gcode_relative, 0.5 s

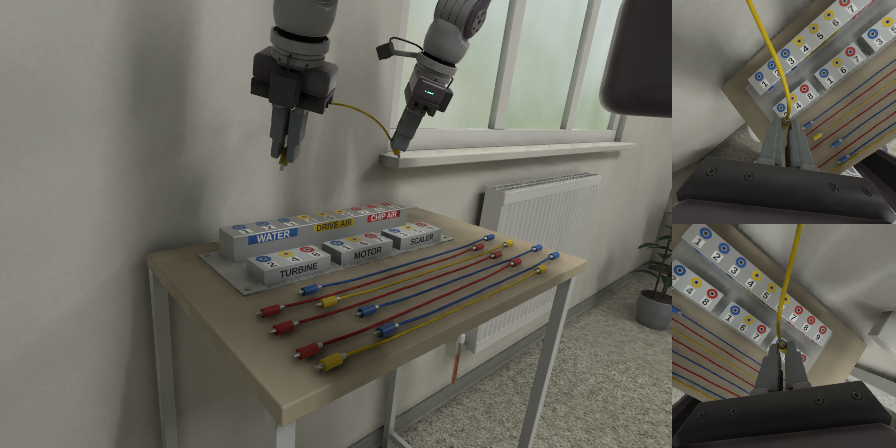R 527 -70 212, 39 4 -92, 70 -66 27, 11. L 495 198 210, 36 -12 -93, -74 -65 -20, 11. Base. Camera 10 507 284, 73 -62 -30, -63 -78 6

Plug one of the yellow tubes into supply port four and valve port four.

T1 G91 G1 X66.5 Y85.1 Z-20.7 A17.5 B-5.9 C3.1 S0.0
T2 G91 G1 X23.6 Y-18.4 Z-26.6 A-14.8 B-4.7 C-3.7 S0.0
